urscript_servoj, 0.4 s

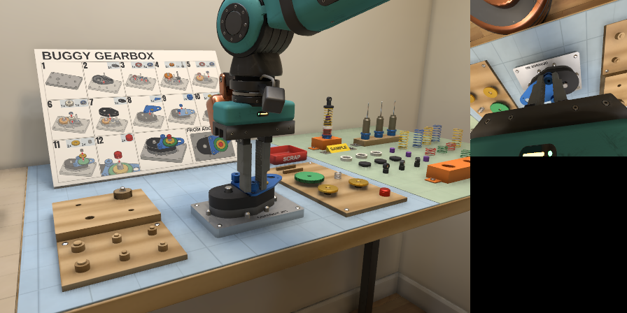R joints 0 -18 126 0 71 23, 457 1 865, 0 0 -100, 39 92 0, 16. Camera 132 411 1044, 64 -73 -26, -75 -66 0
servoj([-0.0015, -0.3144, 2.2065, 0.0016, 1.2435, 0.3962])
rq_move(219)

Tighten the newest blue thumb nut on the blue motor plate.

servoj([-0.0058, -0.3122, 2.2050, -0.0065, 1.2505, 1.4516])
rq_move(255)
